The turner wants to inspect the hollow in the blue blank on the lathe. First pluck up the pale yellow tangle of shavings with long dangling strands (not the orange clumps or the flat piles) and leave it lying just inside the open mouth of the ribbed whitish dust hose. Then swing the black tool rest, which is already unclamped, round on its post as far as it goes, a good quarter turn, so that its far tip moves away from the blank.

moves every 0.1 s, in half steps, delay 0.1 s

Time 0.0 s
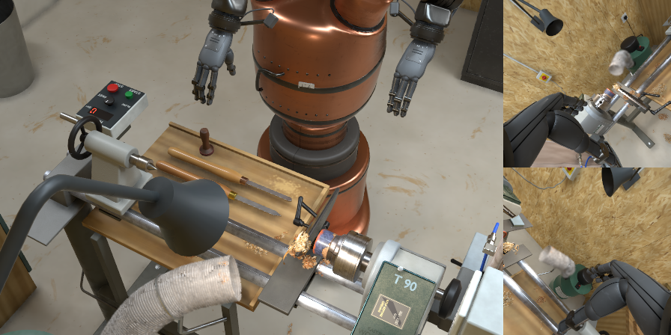C549 R472713490500600501450500414081t513490603i518589604m503590605r489590602e469647586 L564715483500600500550500587081t513510603i518411604m503411605r489410602e593632568

hold
Lm500501500
Li498500500m500516499r500509501
Li496500500m500537488r500536496
Li496500500m501548468r502554473
Li497500500m502538463r502546457
Lm502518471r503524461
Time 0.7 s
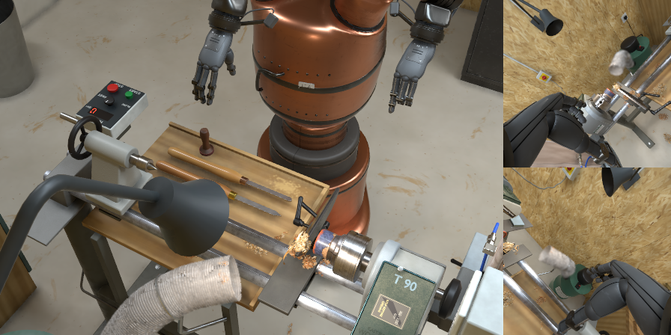C549 R472713490500600501450500414081t513490603i518589604m503590605r489590602e469647586 L564715483500600500550500587065t513510603i514411604m504454586r490455590e593632568

hold
Lm500502494r500501493
Lm500500496r500500496
L498500500r500499496
L491502496502504498500r500499497
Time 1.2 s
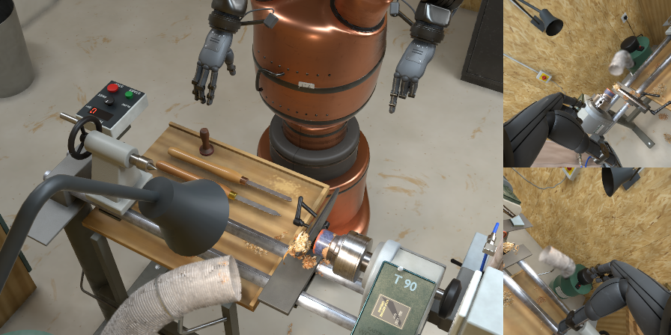C549 R472713490500600501450500414081t513490603i518589604m503590605r489590602e469647586 L564715483500600500550500587061t513511603i513411604m505464564r492467558e593632568

L479504490503508495500
L466508483505512493500
L454512475506516490500
L440514470506518489500e483518442
L431518466505518487500e482526434
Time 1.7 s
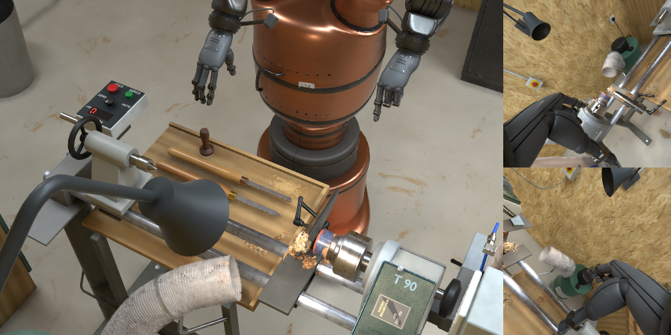C549 R472714490500600501450500414081t513490603i518589604m503590605r489590602e469647585 L556718478506600504559493581061t513511603i513411604m505463563r492466556e591634561

L426520461505518485500e478532427
L419520456502518483500e473538424
L416518451499514486500e471546422
L413518447495508489500e469552425
R500498502 L416514445490502492500e468556429
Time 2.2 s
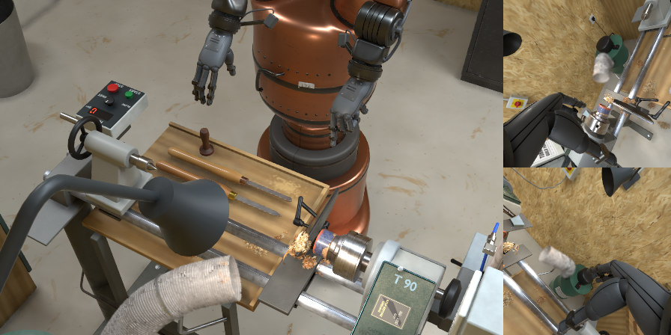C549 R472714490500600501450500414081t513490603i518589604m503590605r489590602e469647585 L535723466521598504569482571061t513511603i513411604m505463563r492466556e584644541

L420510442487496495500e469560435
L428508442485490499500e469562441
L436504442484486503500e470560449
L447502446485482505500e474556457
L461502451487480507500e478552464
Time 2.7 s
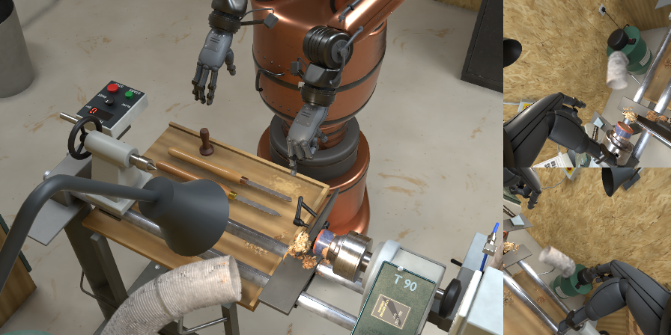C549 R472713490500600501450500414081t513490603i518589604m503590605r489590602e469647586 L515725450523597495562489577061t513511603i513411604m505463563r492466556e576660524

L471502459489482506500e482546473
L481502467491484506500e486536481
L487502476493488506500e492524490
L493500487495494505500e494514491
hold
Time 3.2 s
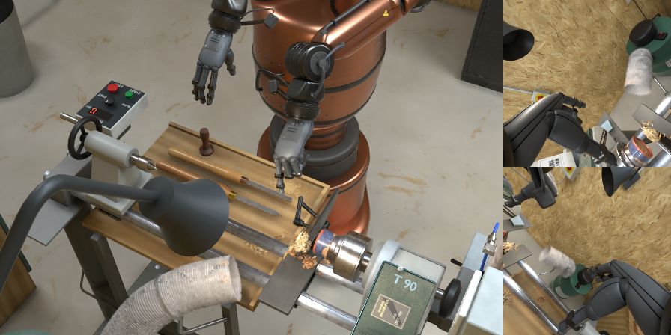C549 R472714490500600501450500414081t513490603i518589604m503590605r489590602e469647586 L508726441518598490550500586061t513511603i513411604m505463563r492466556e570672517

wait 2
L500500500
R500500500
R500506500 L500506500
R500516500e500518500 L500516502e498518500
R500528502e500532502 L500528502e498532500
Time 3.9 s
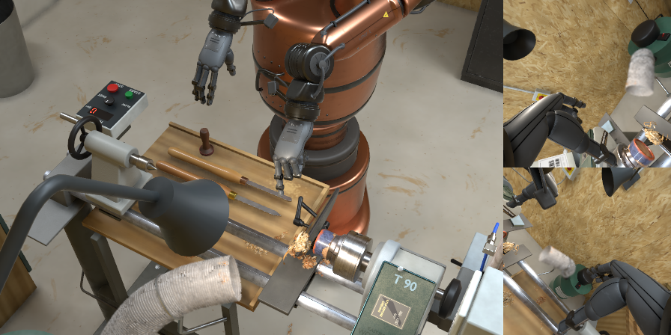C549 R472714490500600501450500414081t513490603i518589604m503590605r489590602e469647585 L508726440518598489551500586061t513511603i513411604m505463563r492466556e571672517

R500540502e500542500 L500540502e498542500
R500548500e500544498 L500546500e500544498
R500552500e500544498 L500552500e500546498
R500548500e500542498 L500548500e500544498
R500540500e500540500 L500540502e500540500
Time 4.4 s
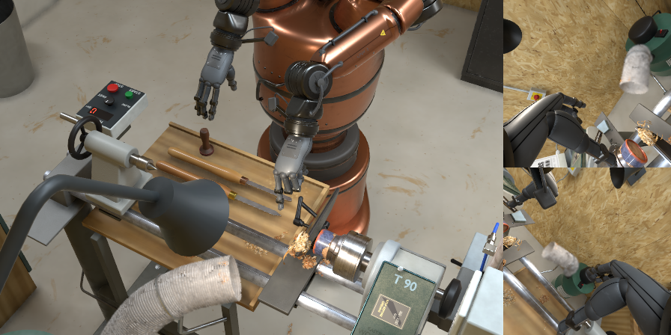C549 R472726490500600501450501414081t513490603i518589604m503590605r489590602e469658585 L508738440518598490551500586061t513511603i513411604m505463563r492466556e571683517

R500536502e500540502 L500536502e500540500
R500540502e500542500 L500542500e498544500
R500542500e500542500 L500542500e498544498
R500540500e500542500 L500540500e500542500
R500540500e500542500 L500540502e500542500
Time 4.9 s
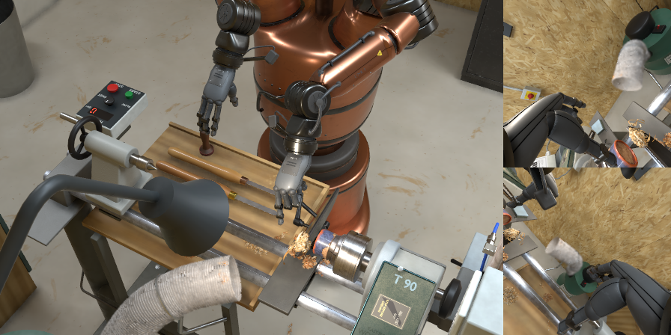C549 R472737490500600501450500414081t513490603i518589604m503590605r489590602e469669585 L508750440518598490551500586061t513511603i513411604m505463563r492466556e571695516

R500540502e500542500 L500540502e500542500
R500540502e500542500 L500540500e498542500
R500540500e500542500 L500540500e498542500
R500536500e500542500 L500536502e500542500
R500526502e498538502 L500526502e500536502
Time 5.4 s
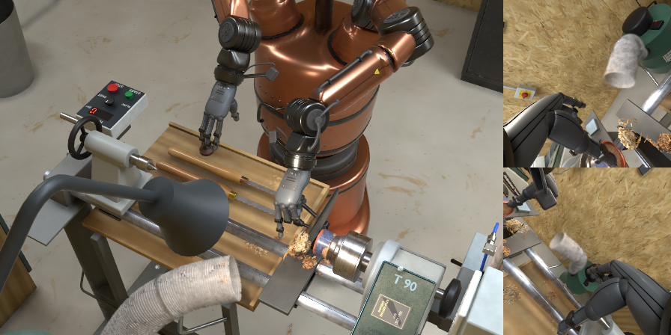C549 R472750490500600501450500414081t513490603i518589604m503590605r489590602e469683585 L508762440518598490551500586061t513511603i513411604m505463563r492466556e571708517

R500514502e498522502 L500512500e498520500
L500502500e500506500
hold
hold
hold
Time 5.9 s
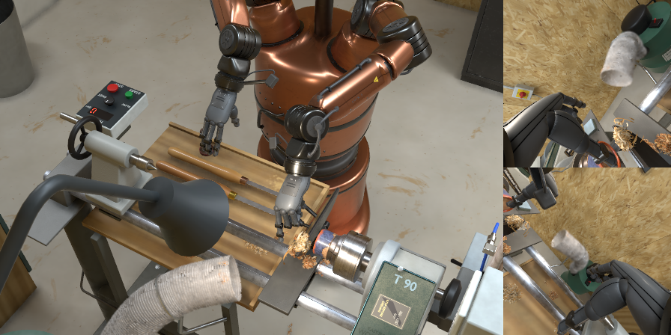C549 R472752490500600501450500414081t513490603i518589604m503590605r489590602e469686586 L508765440518598489551500586061t513511603i513411604m505463563r492466556e571711517

L500502502t500499500i500501500
L507516503500498500500t500488501i500511501
L515532503i500513501
L519546504t500492501i500508501
L521552504500498498500t500495500i500505500
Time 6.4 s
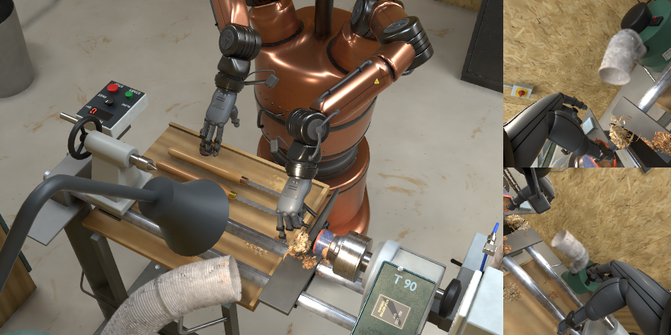C549 R472752490500600501450500414081t513490603i518589604m503590605r489590602e469686585 L510770441518598490550500587045t513500604i513422605m505463563r492466556e573712516

L515546503t500495500i500506500
L510538500t500485500i500516500m500500498r500500498
L510532498t500493500i500506500m500500499r500500499
L508528498t500501500i500496500r500500501
L504516499m500500501r500500501
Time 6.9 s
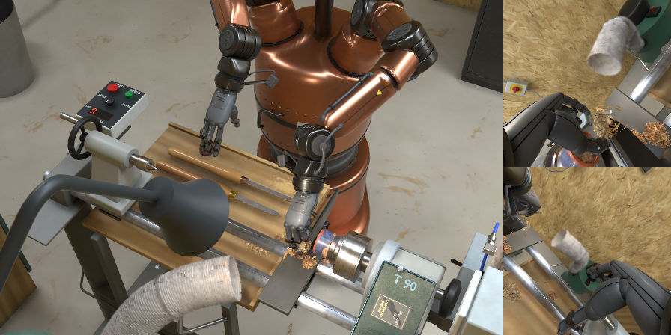C549 R472752490500600501450500414081t513490603i518589604m503590605r489590602e469686585 L513780441519598490549500587029t513490605i513434605m505463561r492466554e574714515

hold
hold
Lt500501500
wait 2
L500500500
L500504500
L500506500
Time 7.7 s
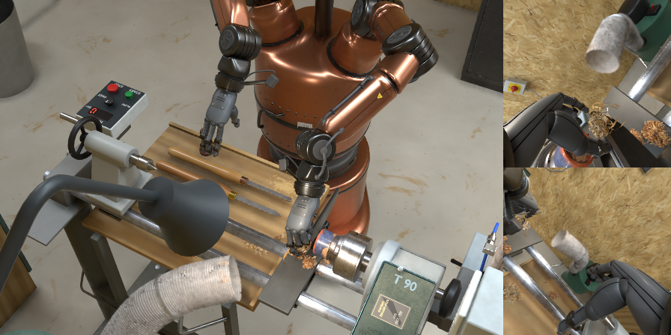C549 R472752490500600501450500414081t513490603i518589604m503590605r489590602e469686585 L514782441519598490549500587039t513496605i513425605m505463562r492466556e574715515

L500508500
L500508502
L500498502
hold
hold
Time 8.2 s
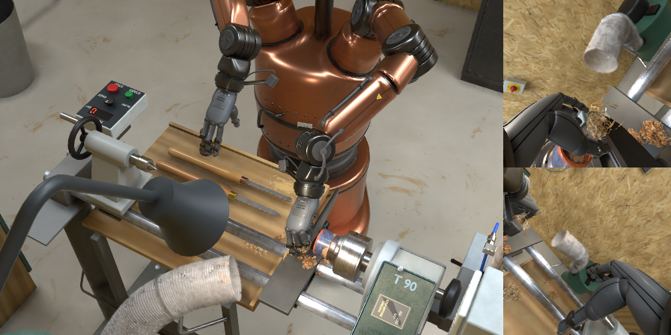C549 R472752490500600501450500414081t513490603i518589604m503590605r489590602e469686585 L514783441519598490549500587039t512496605i513425605m505463562r492466556e574715515

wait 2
L500500500
Lt500496500i499505500
hold
Lt500496500i500505500
Lt500496500i500505500
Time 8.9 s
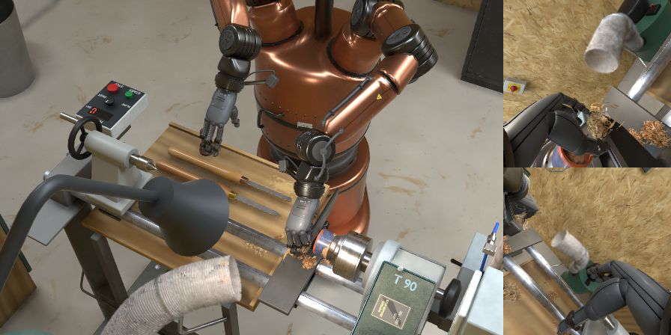C549 R472752490500600501450500414081t513490603i518589604m503590605r489590602e469686585 L514783441519598490549500587035t513493605i512429605m505463562r492466556e574715515

Li500505500
Lt500496500i500505500
Lt500496500i500501500
Lt500496500
Lt500496500i500499500
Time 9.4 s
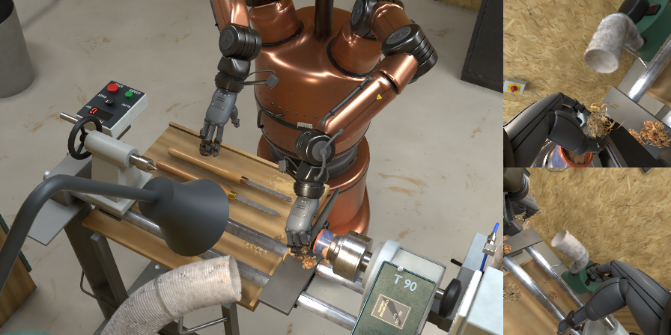C549 R472752490500600501450500414081t513490603i518589604m503590605r489590602e469686585 L514783440519598490549500587028t513489605i512433605m505463562r492466556e574715515

Lt500496500
Lt500496500
Lt500496500
Lt500495500
hold
Lt500495500
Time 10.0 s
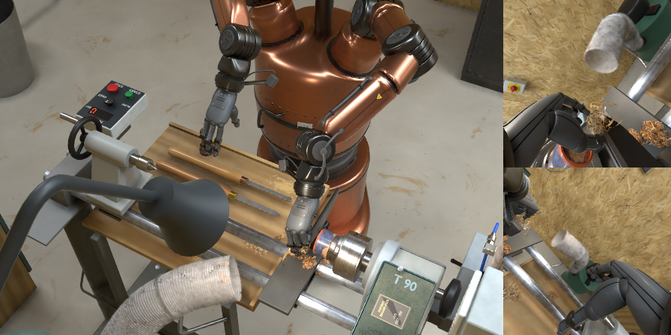C549 R472752490500600501450500414081t513490603i518589604m503590605r489590602e469686585 L514783441519598490549500587025t513485605i512432605m505463562r492466556e574715515

Lt500498500i501504500
Lt500494499i501509500m500500497r500500498
Li501509499
Lt500493498r500500497
Lm500500497
Lr500500498
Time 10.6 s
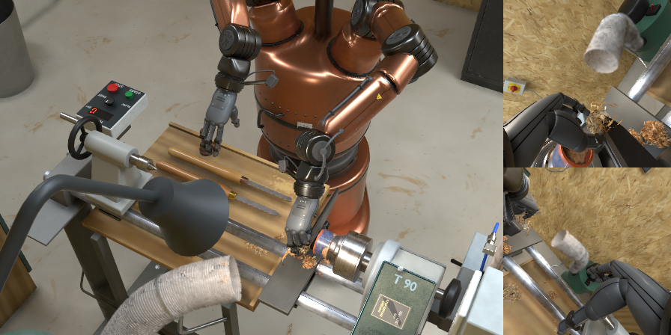C549 R472752490500600501450500414081t513490603i518589604m503590605r489590602e469686585 L514783440519598490549500587023t513484605i513433605m505463560r492466554e574715515

Lm500500497r500500498
hold
L500496500t501493499m500500497r500500498
L500482500
L500466500500500502500
R498498502 L498454498499498506500r500499499
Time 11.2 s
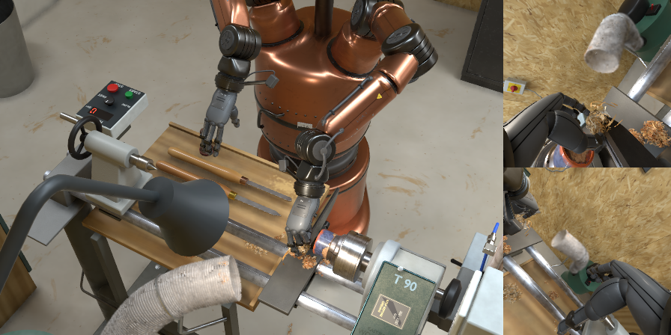C549 R472753490500600501450500414081t513490603i518589604m503590605r489590602e469686585 L514782440519598490549500587023t513484604i513433605m505463555r492466550e574715515

L495456495501494512500
R497500503 L488472492502488520500
R497500503 L485490489502484526500
R497500503 L483502487502484530500r500499499
R497498503 L483508487503484532500
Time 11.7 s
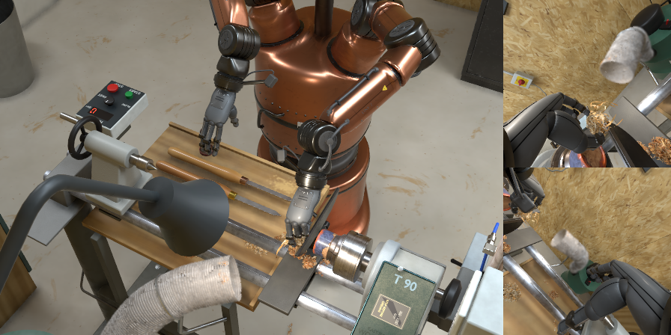C549 R471753491500600501450500414081t513490603i518589604m503590605r489590602e469685586 L510774438502600492540506591023t513484604i513433605m505463554r492465549e575713516

R495498503 L483512489501484533500
L483514489501484531500e511518494
R497498503 L483512489502484530500
R495498503 L483512487503484532500
R495500503 L483514487501482533500
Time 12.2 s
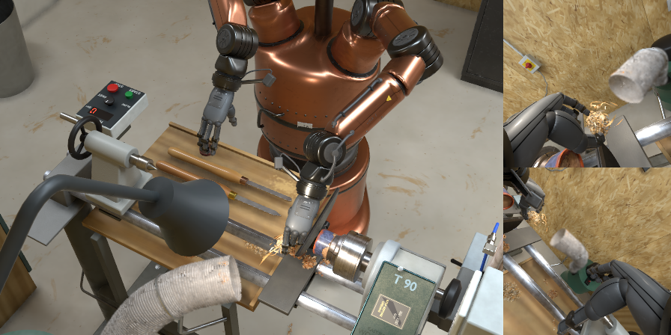C549 R470752491500600501450500414081t513490603i518589604m503590605r489590602e468685587 L505777435474596493522513597023t513484604i513433605m505463554r492464548e577718514

R495500503 L483514489501482531500
R495500503 L482514492502484530500
R497498505 L483514489503484532500
R497498505 L483514487501482533500
R497500503 L481514490501482531500
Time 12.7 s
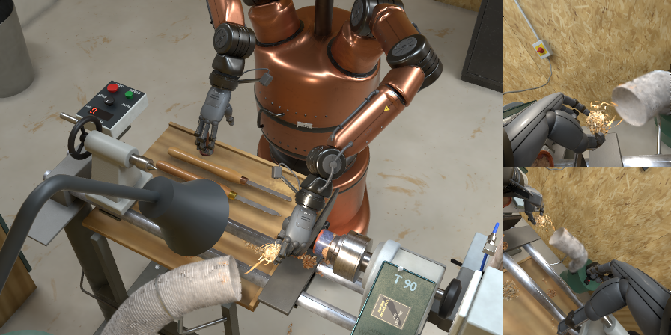C549 R469752492500600501450500414081t513490603i518589604m503590605r489590602e467685587 L500780432451586489504515599023t513484604i513433605m505463554r492464548e577722513

R497500503 L479516490502484530500
R497500503 L479518486502484530500
L474522485502484528500
R498500500 L471526488501486524500
L471526490501492514500
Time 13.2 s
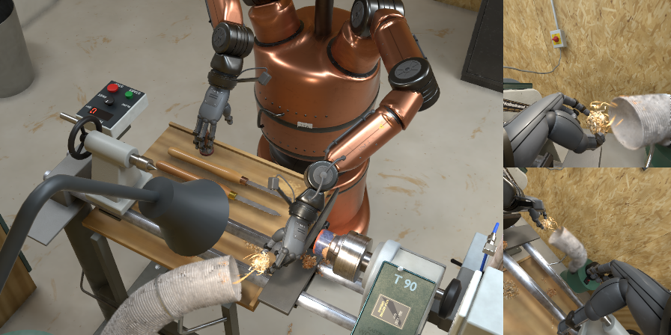C549 R468752493500600501450500414081t513490603i518589604m503590605r489590602e467685588 L493785429431570481485512598023t513484604i513433605m505463554r492464548e578736510

R498498502 L476522495
L485512499
hold
hold
hold
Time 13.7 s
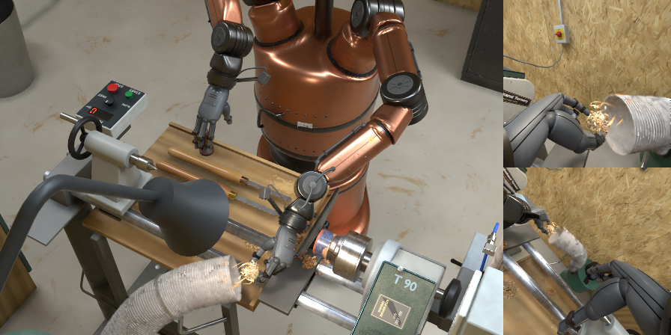C549 R468752493500600501450500414081t513490603i518589604m503590605r489590602e467684588 L488789427428566479481510598023t513484604i513433605m505463554r492464548e574744509

R500500500
hold
L500496500
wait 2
L498500500
L487510497
L474518493
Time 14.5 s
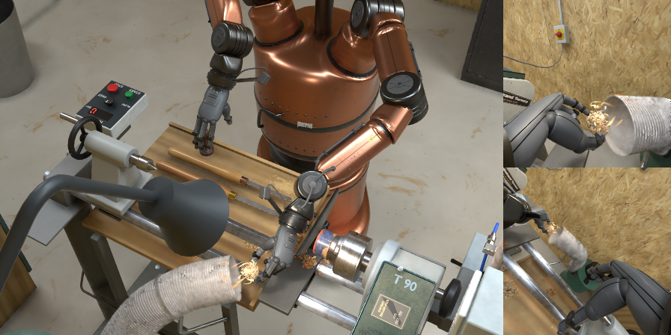C549 R468753493500600501450500414081t513490603i518589604m503590605r489590602e467685588 L488789427428566479481510598023t513484604i513433605m505463554r492464548e574744509

L467522491498500500500
L467522491
L472520492
L476516495
L478512494
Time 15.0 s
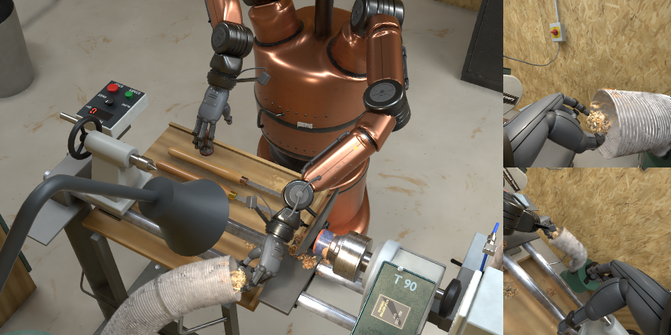C549 R468753493500600501450500414081t513490603i518589604m503590605r489590602e467685588 L480795424427565479481511598023t513484604i513433605m505463554r492464548e564749509

L481510496t501495500i500506500
L489504498t500498500i500502500
L498502498t500501500i500499500
Lt500503500i500496500
hold
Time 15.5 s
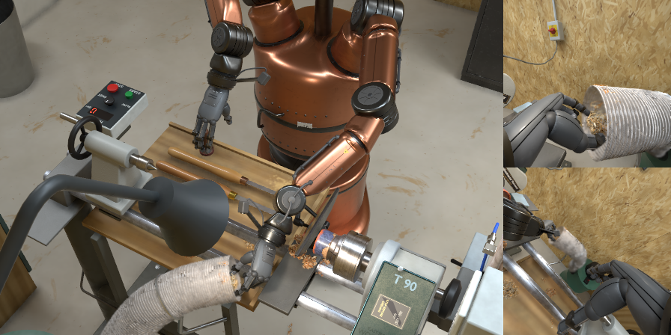C549 R468752493500600501450500414081t513490603i518589604m503590605r489590602e467685588 L476797423427565479481511598025t513485604i513432605m505463554r492464548e559752510

hold
Lt500504500i500501500m500500503r500501502
Li500501500m500500505r500501504
Lm500500505r500501505
Lt500502500m500500505r500501505
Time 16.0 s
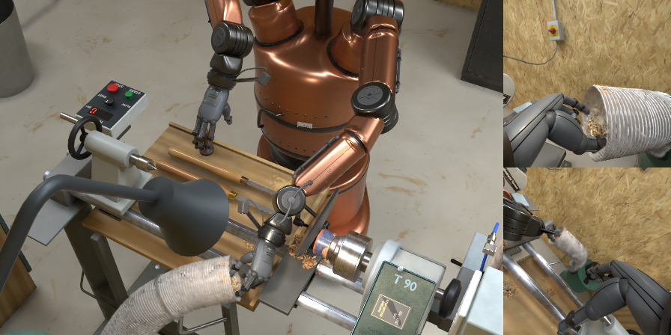C549 R468753493500600501450500414081t513490603i518589604m503590605r489590602e467685588 L476797423427565479481511598029t513489604i513430605m505463557r492465550e559752510

hold
hold
L513492503m500500501r500500501
L526482507502500500500
L535476511
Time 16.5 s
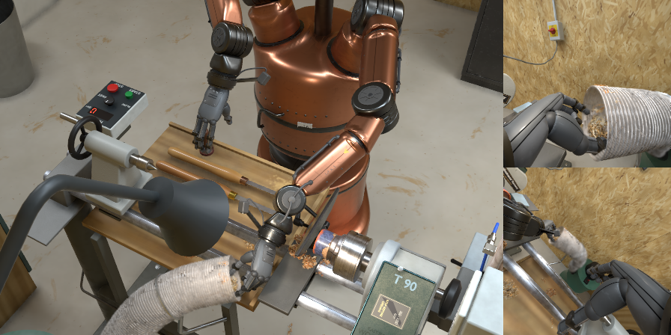C549 R468753493500600501450501414081t513490603i518589604m503590605r489590602e467685588 L477796424427565479481511598031t513491604i513430605m505463562r492466555e560751510

L537472512502498498500
L540468516501496494500
L540462522504496489500
L544452531506492482500
L548442541507488476500
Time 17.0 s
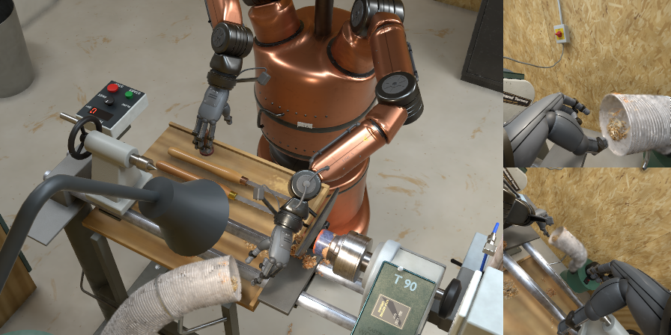C549 R468753493500600501450501414081t513490603i518589604m503590605r489590602e467685588 L487789427431569478479510597031t513491604i513430605m505463562r492466555e572742509

L551440546509486474500
L553444546510486471500
L551458544510486469500
L548472543510486471500
L546488541510486471500
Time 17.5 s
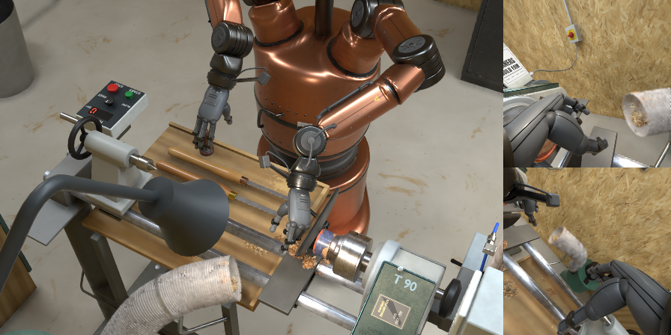C549 R468752493500600501450500414081t513490603i518589604m503590605r489590602e467685588 L502775439454585476469509595031t513491604i513430605m505463562r492466555e579719514

L545500539510486471500
L543510538510486471500
L541516536510486471500
L535516529507488476500
L525510521504492483500
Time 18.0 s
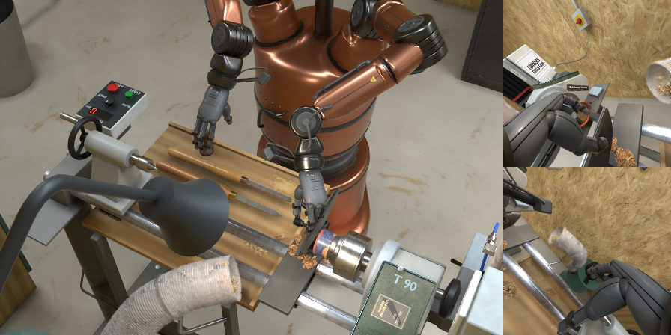C549 R468753493500600501450500414081t513490603i518589604m503590605r489590602e467685588 L515776450481596480459511591031t513491604i513430605m505463562r492466555e579710517

L513506512504496491500
L503500505502498498500
hold
hold
L504516501
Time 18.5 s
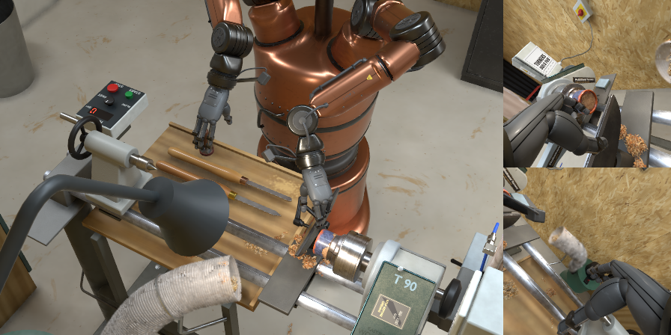C549 R468753493500600501450500414081t513490603i518589604m503590605r489590602e467685588 L519778453490598482457512589031t513491604i513430605m505463562r492466555e578709518

L509532502
L509540502
L504540501
L500536502500502500500e500524490
L497526505500504500500e500520492
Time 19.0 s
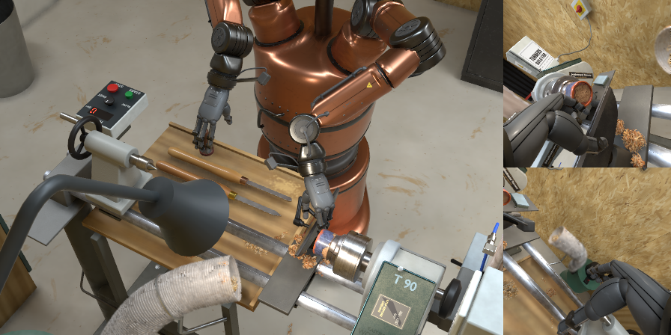C549 R468752493500600501450500414081t513490603i518589604m503590605r489590602e467685588 L520786453489598482457512589031t513491604i513430605m505463562r492466555e578713516

L491514506500506500500
L485504507500508500500
L484500512500514500500
L486500513500522500500
L485498516500528500500
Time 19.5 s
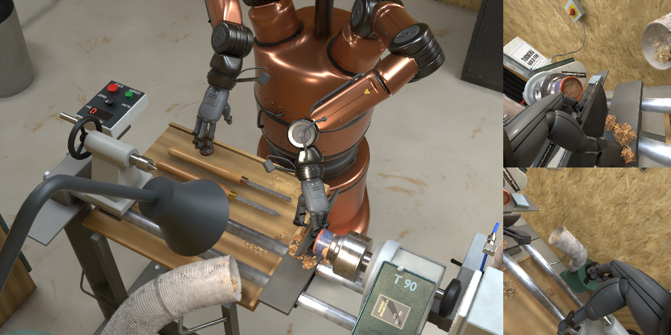C549 R468752493500600501450500414081t513490603i518589604m503590605r489590602e467685588 L518790455489598483463512592032t513491604i512429605m505463562r492466555e578715515

L483498518500532500500i501504500
L484498520500536500500
L487498523500536500500i502507500
L491498524500536500500i502508500
L493498526500536502500
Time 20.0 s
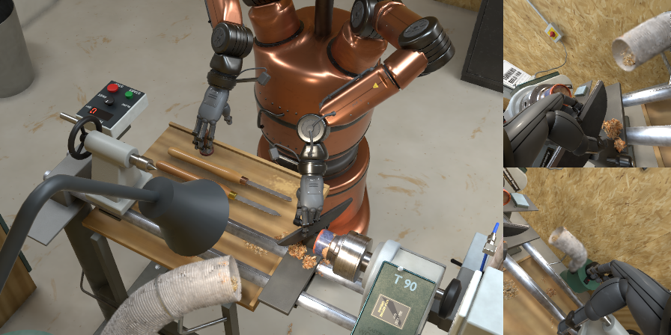C549 R468753493500600501450501414081t513490603i518589604m503590605r489590602e467685588 L515790459484598487492512599034t513491604i512426605m505463562r492466555e583712517

L498498527500536502500i501509500
L500498529500536500500i501510500e533494511
L504498528500536500500i500510500
L508498527500534500500i500510500
L511498522500530500500i500510500
